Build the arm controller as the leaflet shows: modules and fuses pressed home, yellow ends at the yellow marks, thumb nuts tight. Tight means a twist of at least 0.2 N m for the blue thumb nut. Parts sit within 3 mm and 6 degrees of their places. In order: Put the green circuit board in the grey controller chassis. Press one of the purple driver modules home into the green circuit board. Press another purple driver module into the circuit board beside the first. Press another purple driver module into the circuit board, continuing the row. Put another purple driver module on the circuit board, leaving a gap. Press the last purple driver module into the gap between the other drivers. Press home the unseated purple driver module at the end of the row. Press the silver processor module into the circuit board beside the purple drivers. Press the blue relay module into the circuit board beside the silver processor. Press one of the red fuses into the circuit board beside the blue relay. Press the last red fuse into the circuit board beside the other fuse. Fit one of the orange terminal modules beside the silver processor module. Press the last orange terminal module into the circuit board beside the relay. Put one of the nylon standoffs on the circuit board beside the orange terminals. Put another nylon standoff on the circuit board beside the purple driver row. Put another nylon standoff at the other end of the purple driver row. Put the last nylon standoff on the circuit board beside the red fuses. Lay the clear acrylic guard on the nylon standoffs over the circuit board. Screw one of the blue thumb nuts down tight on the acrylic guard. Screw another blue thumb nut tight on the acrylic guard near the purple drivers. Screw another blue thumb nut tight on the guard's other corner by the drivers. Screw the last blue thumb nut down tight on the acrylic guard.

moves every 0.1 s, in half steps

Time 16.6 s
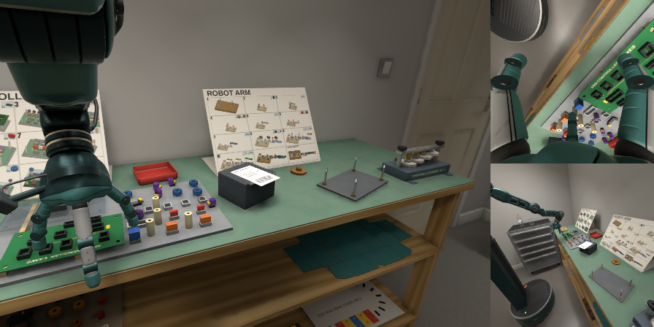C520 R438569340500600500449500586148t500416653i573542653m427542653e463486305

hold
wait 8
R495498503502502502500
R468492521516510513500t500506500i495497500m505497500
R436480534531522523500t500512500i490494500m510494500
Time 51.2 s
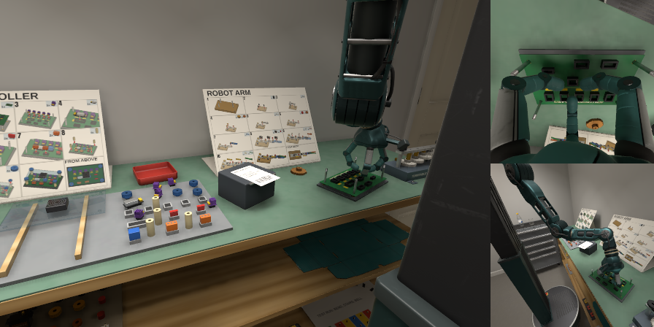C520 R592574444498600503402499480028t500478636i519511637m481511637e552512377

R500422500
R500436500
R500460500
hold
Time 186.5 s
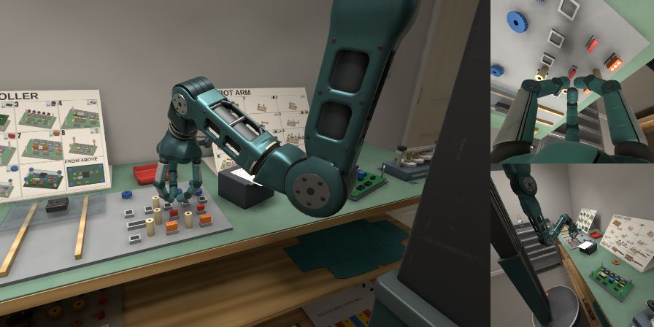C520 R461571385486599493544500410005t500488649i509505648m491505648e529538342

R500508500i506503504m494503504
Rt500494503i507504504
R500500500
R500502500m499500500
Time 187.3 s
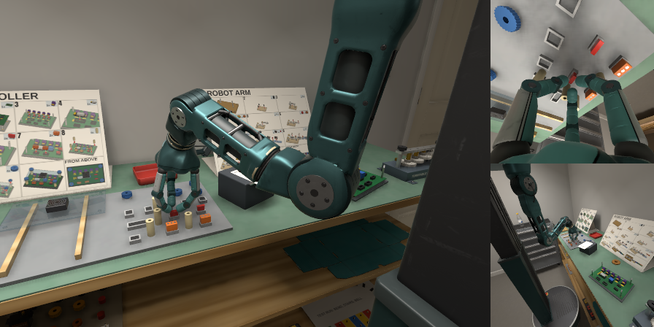C520 R460576385486599493544500410013t500484651i513507651m487507651e530538341

R500524500
R500516500
Rt500499500
hold
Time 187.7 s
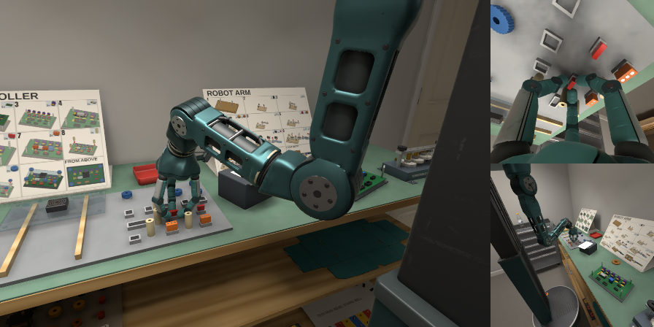C520 R460579385486599493544500410017t500483653i515508652m485508652e531538340

hold
Rt500505500i496498500m504497500
hold
Rt500505500i496498500m505497500
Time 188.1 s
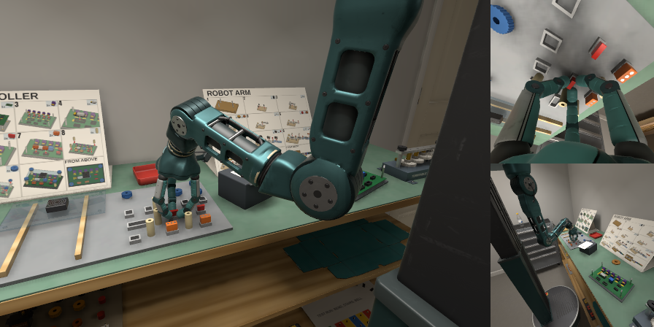C520 R460579385486599493544500410012t500487653i513508653m488507653e531538340

Rt500503500i501500500m505497500
Rt500505498i494496497m506497497
Rt500510495i488493493m512493493
Rm511494492
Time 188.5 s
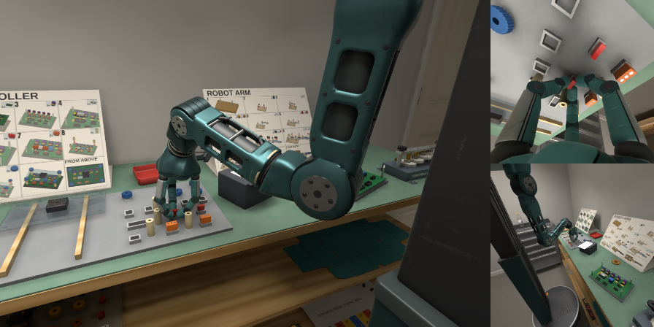C520 R460579385486599493544500410008t500488653i512507653m491505652e531538340

Rt500510494i486492491m511494492
Rt500511494i485491491m512493493
Rt500512493i483490490m513493492
Ri484490490
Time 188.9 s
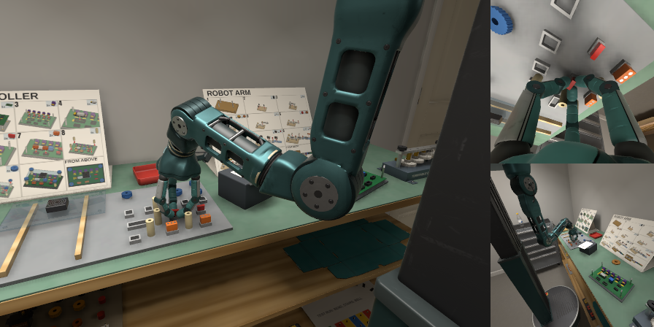C520 R460579385486599493544500410007t500488652i512507652m491505651e531538340

hold
R496500501i484490490
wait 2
Rt500518489i477486483m519489486
Rt500522487i473483479m523487483
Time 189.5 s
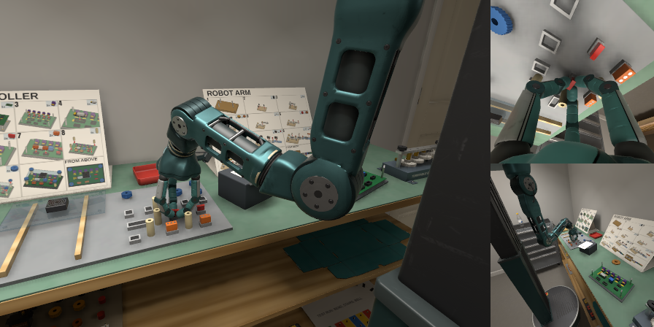C520 R460579385486599493544500410006t500489652i511506652m492505651e531538340

Ri473483478m523487482
Rt500522486i474483478m522487483
R498494501i474483479m521488485
R498490501i475483479m520488485
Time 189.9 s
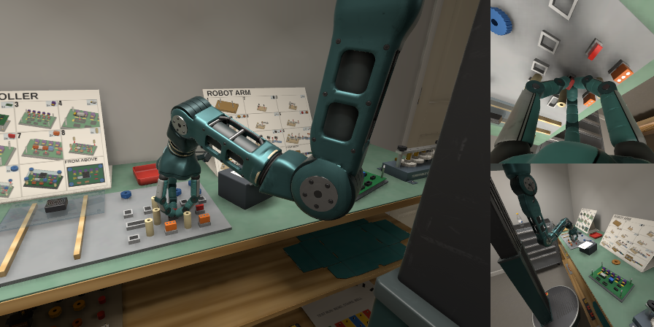C520 R460579385486599493544500410002t500487652i507504650m494503650e531538340

R496484501i478485481
R498484501m522487482
R500488500
hold
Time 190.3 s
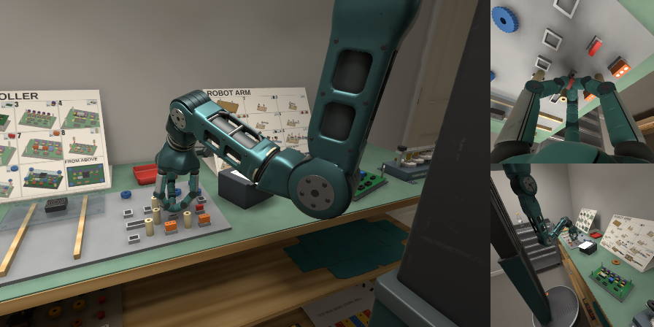C520 R460576385486599493544500410001t500487652i507504650m494503649e531538341

hold
hold
R500494500
R500488500
R501474502
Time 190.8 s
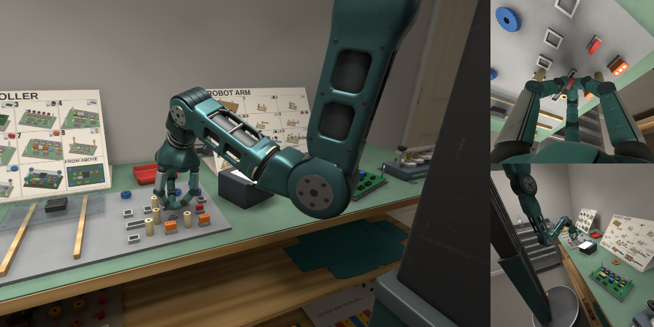C520 R460574385486599493544500410001t500487652i507504650m494503649e530538341

R507460504500506500500
R536440522499526498500
R571428541501550498500
R604434552501572496500
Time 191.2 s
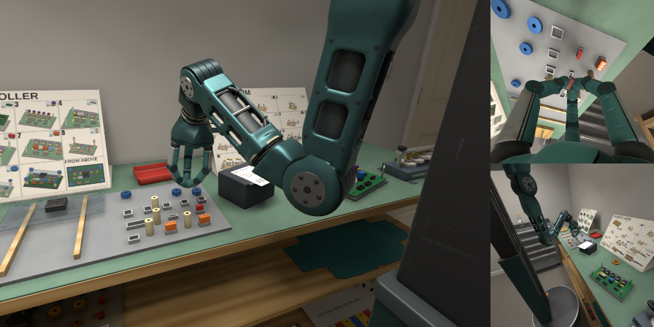C520 R470561391485599498520501402001t500487652i506504650m494503649e529538342

R625452554500586494500
R637476546500590494500
R640494533500592494500
R642500519500592492500
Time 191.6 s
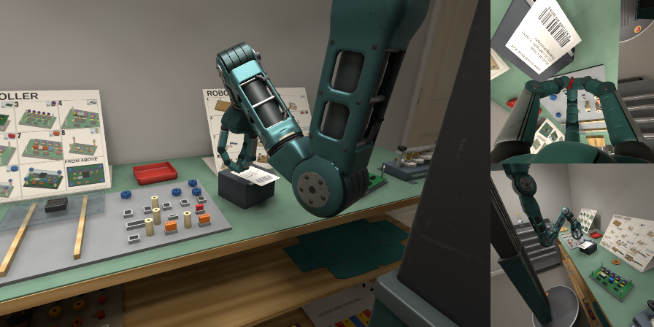C520 R500556400489599506454501411001t500487652i506504650m494503649e533538341

R637500510500592494500
R619498520509592503500
R602494538521592513500
R592492549529592520500
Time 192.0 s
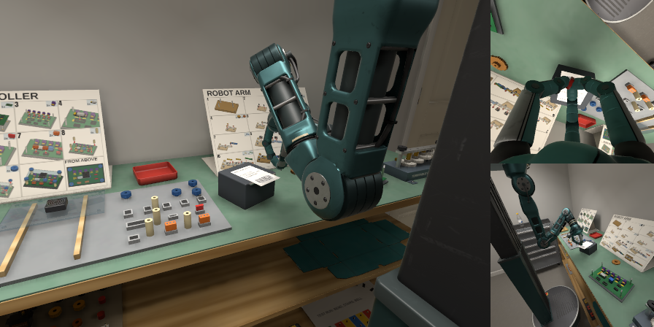C520 R524555406491597522408500460001t500487652i506504650m494503649e536538339

R588488555537590524500
R586486555539590526500
R586484555540588529500
R586482555541584531500
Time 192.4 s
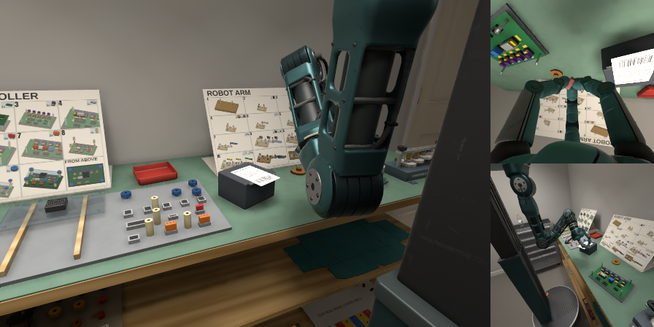C520 R543551419495584554404481522001t500487652i506504650m494503649e536538339

R585482553542582533500
R582484550540578536500
R579486547539574538500
R574488544536570541500
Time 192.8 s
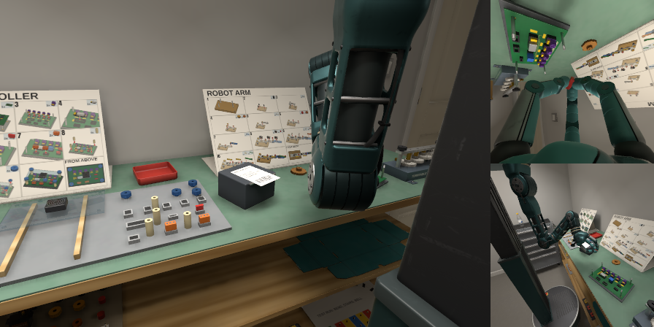C520 R561547431512566574439445558001t500487652i506504650m494503649e537538343

R569490542532566544500i479487484m521487483
R565492541531562547500
R559496536530558549500
R552500534525556553500
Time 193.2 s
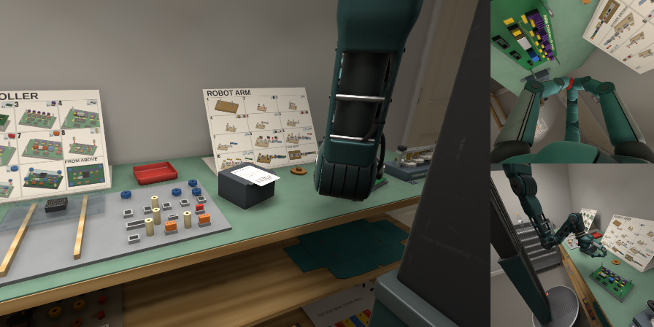C520 R575546439525555579493419558001t500487652i506504650m494503649e541537351

R546502534521554556500
R538504530518552557500i480487483m521487483
R533506527515554562500
R530510522508554567500
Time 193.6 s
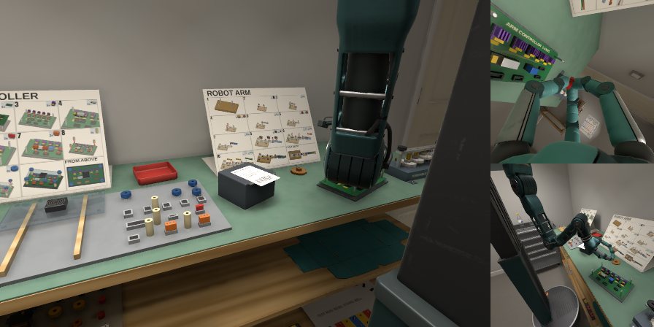C520 R583547446531559575550423539001t500487652i506504650m494503649e547535358

R526512517502556568500
R519516509494560571500i480487483m521487483
R515518500487564573500i480487483m521487483
R510520486478566572500i480487483m521486483
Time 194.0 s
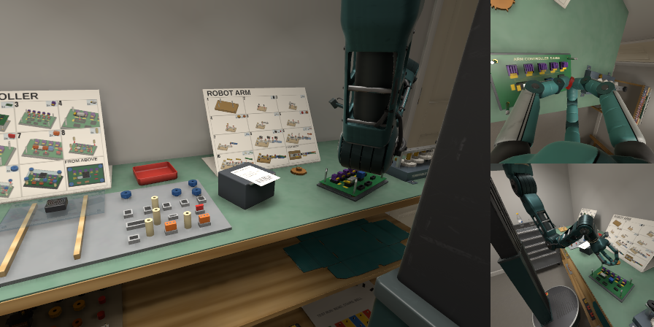C520 R587552446525579556593464508001t500487652i506504650m494503649e555531366

R506520477469568570500i480487483m521486483
R501518468460568567500i480487483m521486483
R504514465455570560500i480487483m521486483
R535508491468574545500i480487483m521486482
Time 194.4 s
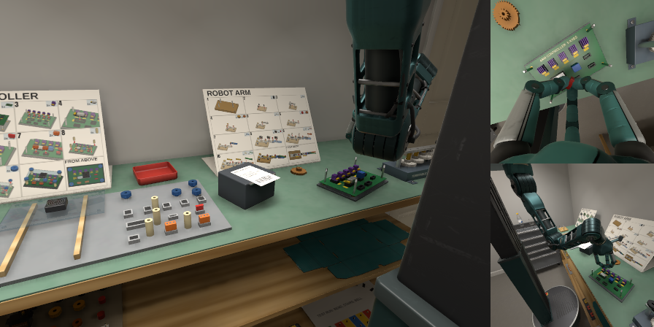C520 R588556439504597522592505461001t500487652i506504650m495503649e563526371

R565502522483576526500i480487483m521486482
R577500533493566512500i480487483m520486482
R568500531499550502500i480487483m520486482
R541498519501528498500i480487484m520486483
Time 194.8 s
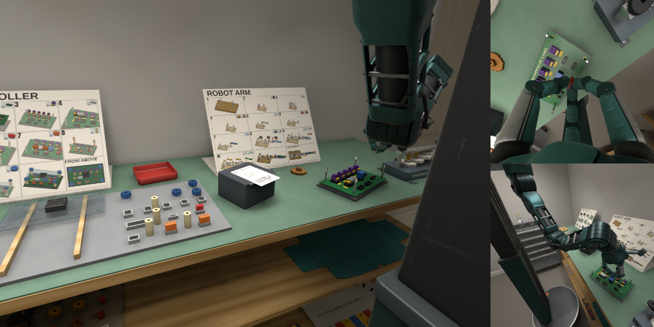C520 R603556446502599515566510425001t500487652i506504650m495503649e571521376

R514498506i480487484m520486483
Ri480487484m520486483
Ri480487484m520486483
R500504500i480487484m520486483
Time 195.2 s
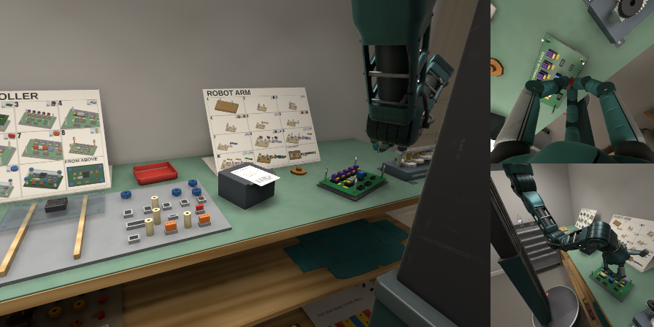C520 R603556446504599516565510424001t500487652i506504650m495503649e571521376

R501518502500500500500i480487484m520486483
R498536501498502501500i480486483m520486483
R498562501498504501500i480486483m520486483
R498582501499506502500i480486483m520486483
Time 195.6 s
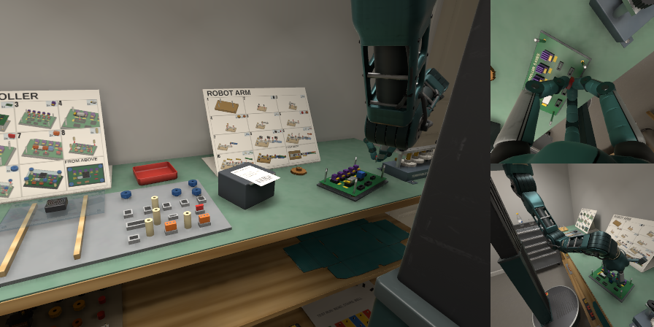C520 R603564446504599515564509423001t500487652i506504650m495503649e570522375

R500568500i480486483m520486483
R500538500i480486483m520486483
R500516500i480486483m520486483
Ri480486483m520486483
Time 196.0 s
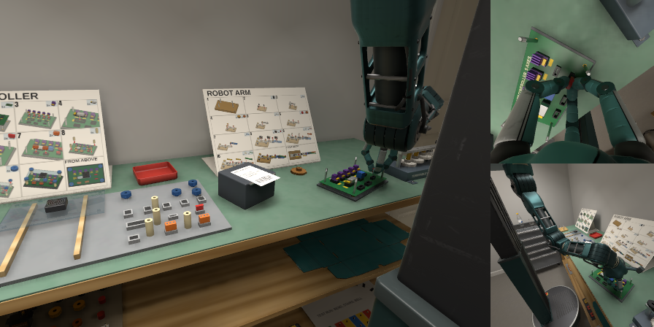C520 R603574446503599515562510422001t500487652i506504650m495503649e569522374

Ri480486483m520486483
Ri480486483m520486483
R500500500i480486483m520486483
R500502500498500501500i480486483m520486483
R499506502i480486483m520486483
R499508502i480486483m520486483
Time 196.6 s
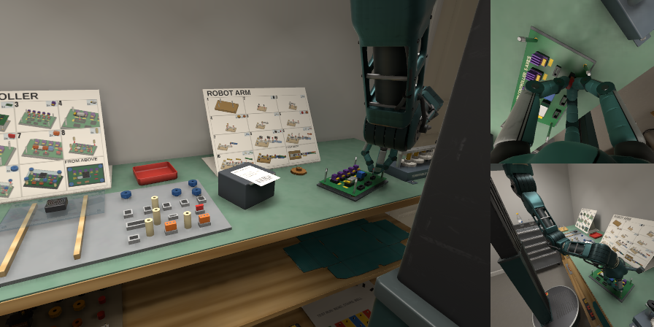C520 R603574446503599514562509422001t500487652i506504650m495503649e569522375

R500508500i480486483m520486483
R500506500i481486483m520486483
R500508500i481486483m520486483
Rt500524485i481486483m520486483
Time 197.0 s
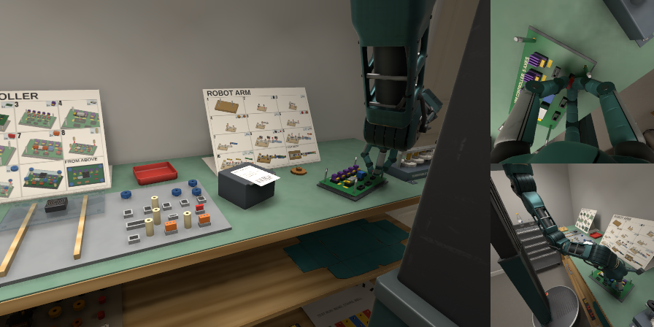C520 R603576446503599514562509422001t500487652i506504649m495503649e569522375

Ri479488483m519486483
Rm519486483
Rm519486483
Rm519486484
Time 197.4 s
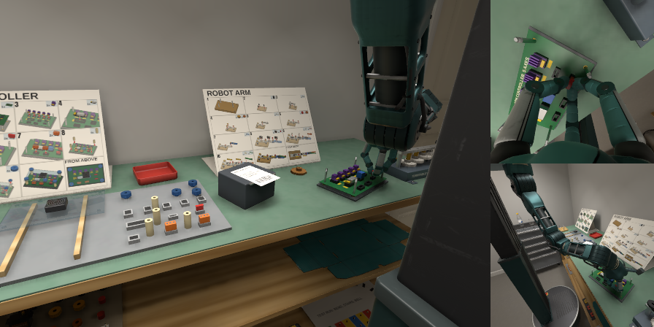C520 R603576446503599514562509422001t500487652i506504649m495503649e569522375

R498508501m519486484
R498510501m519486484
R498514501m519486484
R498518501m519486484
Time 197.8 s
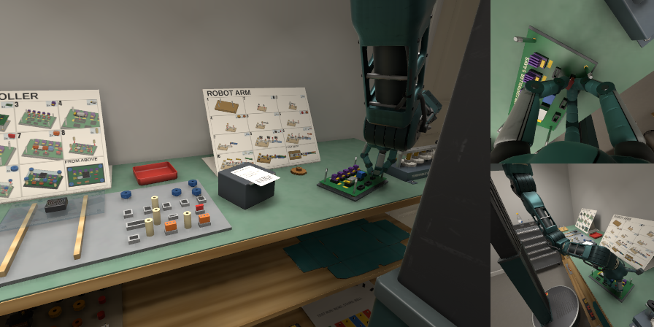C520 R603576446503599515562510422000t500487652i506503649m495503649e569522375

R500518500m519485484
R500520500m519485484
R500522500m519485484
R502522501m519485484
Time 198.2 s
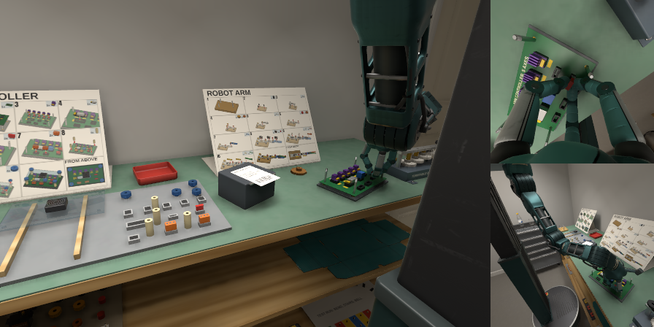C520 R603577446503599515562510422000t500487652i505503648m494503649e569522375

R503522503m519485484
hold
Rt500523486
hold
R503514503
R501510504
R501504504
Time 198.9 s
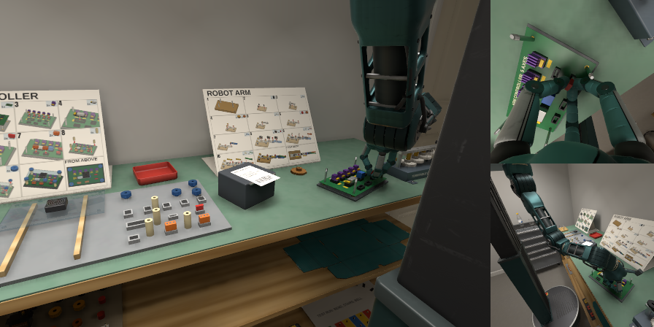C520 R603578446503599515562510422000t500487652i505503648m495503649e569522375

R501502504m521488483
R501502502
R501498502
R501496502
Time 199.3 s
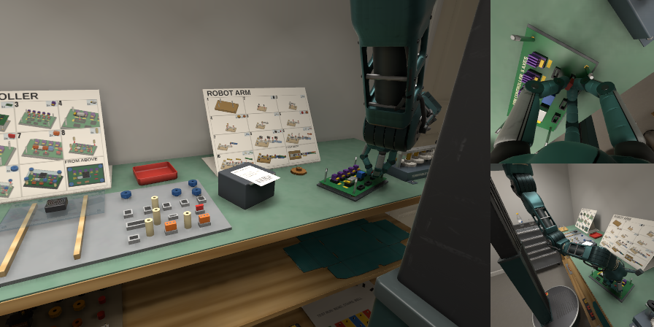C520 R603577446503599514562509422000t500487652i506503649m495503649e569522375

hold
hold
hold
R500498500t500522488i482489486m519489486
R498496501t500520489i483490488m517490488
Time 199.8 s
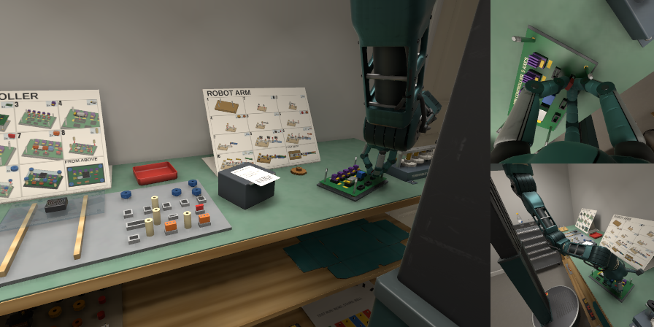C520 R603577446503599514562509422000t500487652i506503649m495503649e569522375

R496498499t500519490i484491489m516491489
R495500497i485491489
R497502497t500518490m515491489
R497504497i486492490m515492490
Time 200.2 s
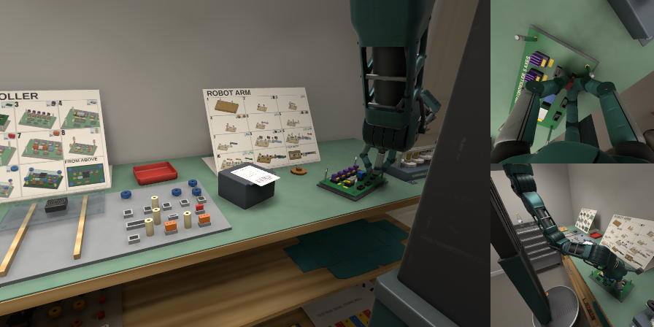C520 R602576446503599514562509422001t500487652i506503649m495503649e569523374

R498506499
R499510498m514492490
Rt500517491i487492491
hold
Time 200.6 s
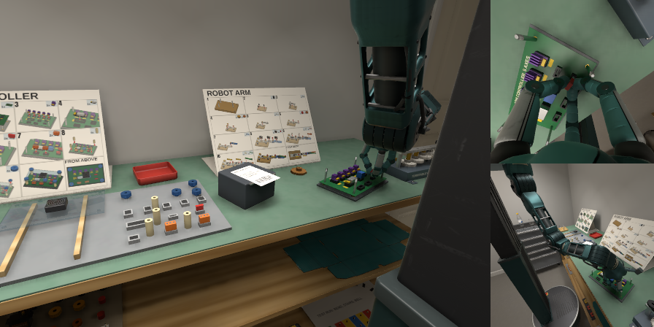C520 R602576446503599515562510422001t500487652i506503649m495503649e569523374

Rm514492491
hold
hold
R500510500
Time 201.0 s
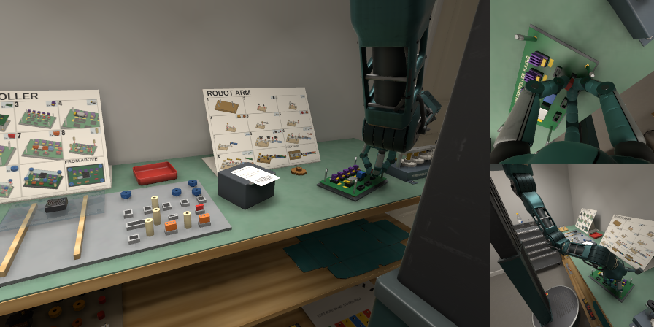C520 R602576446503599515562510422001t500487652i506503649m495503649e569523374

hold
R502510501
R503510503
R505510503
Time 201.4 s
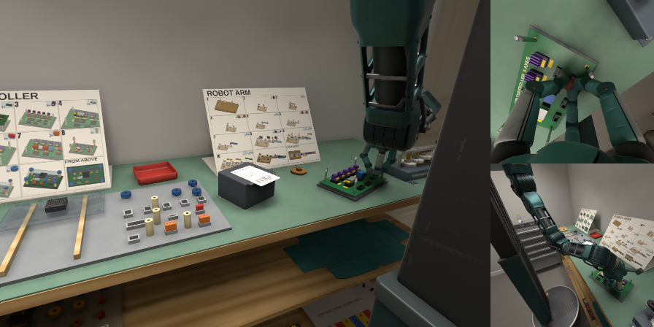C520 R603577446503599514562510422001t500487652i506503649m495503649e569522375

hold
hold
R502504501t500520489i484491488m517490488
R500500500t500525485i478487482m522487482
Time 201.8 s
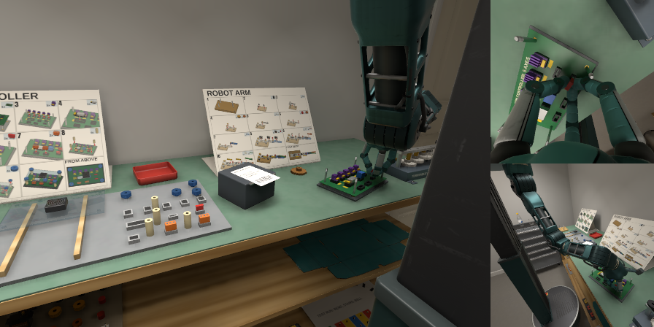C520 R603576446503599514562510422001t500487652i506503649m495503649e569522375

R500498500t500526484m523487481
R498494501i477487481
R498490499
R498488499
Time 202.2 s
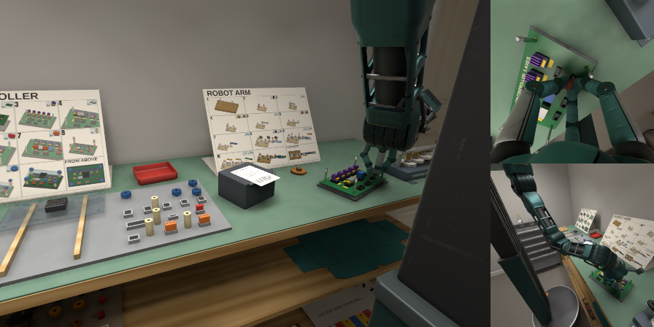C520 R603575446503599514562509422000t500487652i506503649m495503649e569522375

R500484500
R501484502
R501490502
R500496500
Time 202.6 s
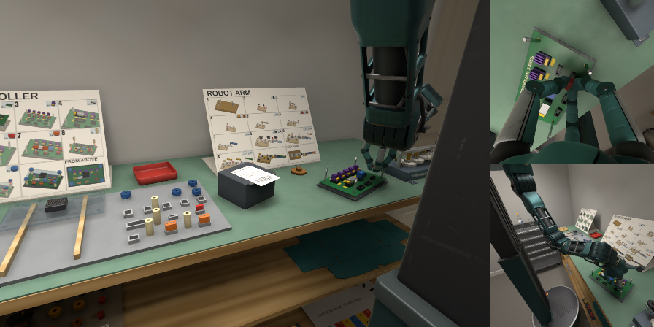C520 R603573446503599514562509422000t500487652i506503649m495503649e569522375

hold
hold
hold
hold
Re501508502
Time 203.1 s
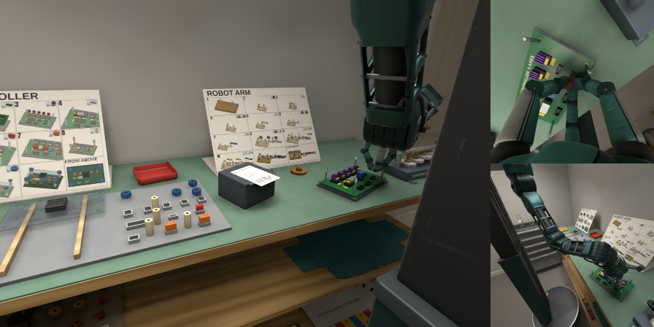C520 R603572446503599514562509422000t500487652i506503649m495503649e569522375

R500498500e501516502
Re501522502
Re501526504
Re504530505
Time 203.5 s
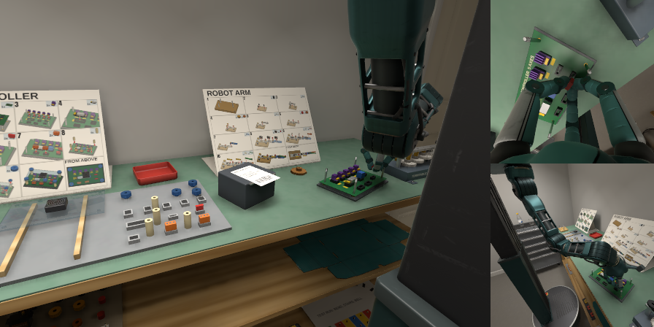C520 R603572446503599514562509422000t500487652i506503649m495503649e569527375

Re504532505
Re504534507
Re506534506
Re507534508
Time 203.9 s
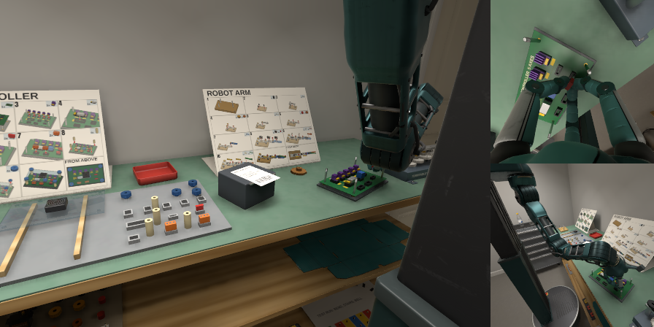C520 R603572446503599514562509422000t500487652i506503649m495503649e570534376

Re507534508
Re507532510
R500500500e507528508
Re507524508
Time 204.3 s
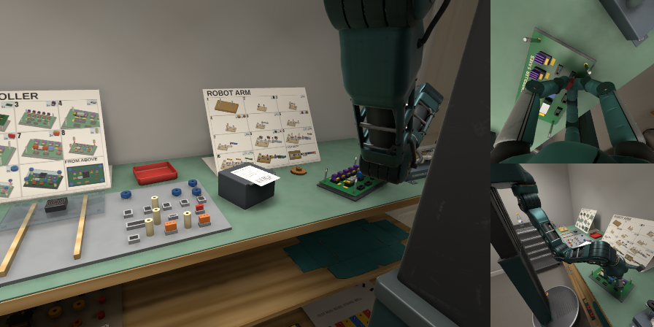C520 R603572446503599514562509422000t500487652i506503649m495503649e572541378

Re504520507
R500500500e504516507
R500502500e503512503
hold
